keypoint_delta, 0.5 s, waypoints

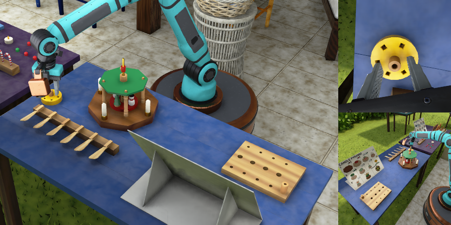R -422 1187 1612, 0 100 -1, 99 0 -16, 42. Camera 1230, 3 62 78, 100 -5 0

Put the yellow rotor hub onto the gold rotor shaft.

R501507500541501493459501506
